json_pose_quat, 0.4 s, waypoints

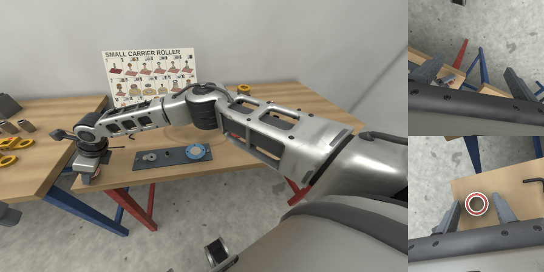R 497 190 18, 15 47 -87, 95 -31 0, 58. L 305 265 183, 0 0 -100, 0 100 0, 110. Base. Camera 113 -37 421, 64 -32 -70, -45 -89 0
{"right": {"position": [0.497, 0.190, 0.018], "rotation": [0.150, -0.782, -0.568, -0.207], "gripper": 0.058}, "left": {"position": [0.305, 0.265, 0.183], "rotation": [0.000, 0.000, -1.000, 0.000], "gripper": 0.110}, "base": [0.000, 0.000, 0.000]}

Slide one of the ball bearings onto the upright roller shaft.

{"right": {"gripper": 0.018}}
